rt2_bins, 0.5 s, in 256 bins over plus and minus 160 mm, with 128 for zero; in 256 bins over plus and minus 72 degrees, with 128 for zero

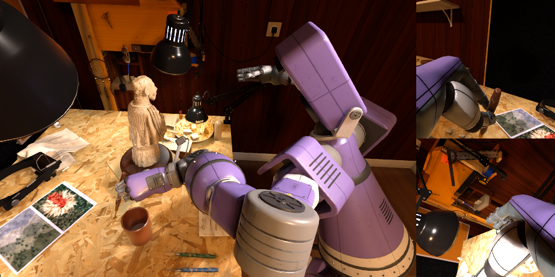R 459 -23 1212, 57 82 -9, 76 -56 -32, 96, tips 15 -12 123, 21 106 124, 4 106 125, -13 107 122. L 397 525 1067, 67 37 -64, 11 -91 -41, 0, tips 15 -36 124, 16 -56 126, 6 -45 63, -10 -43 56. Camera -9 615 1550, 54 -54 -65, -68 -73 4

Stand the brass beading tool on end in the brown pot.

0 128 128 128 128 128 128 0 128 128 128 128 128 128 128 128 128 128 128 128 103 145 123 81 111 109 254 128 128 128 128 128 128 128 128 128 128 128 128
